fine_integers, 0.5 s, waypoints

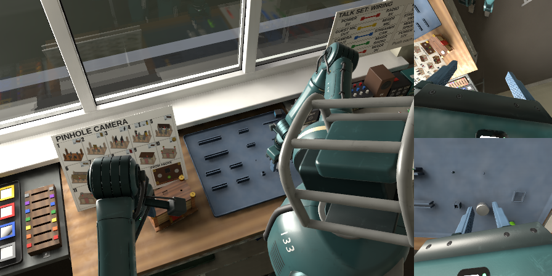R 167 -483 36, 1 1 -100, -64 -77 -2, 41. L 390 146 566, 0 0 -100, 0 100 0, 110. Base. Camera 171 393 1226, 19 -60 -77, -96 -28 -2
16703,-48300,3574,-29431,10610,-134,4144,39034,14630,56649,-20,31407,-6,11000,0,0,0

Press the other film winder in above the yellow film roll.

16693,-48274,3448,-29446,10597,-139,263,39032,14651,56623,-19,31406,-10,11000,20,5,3
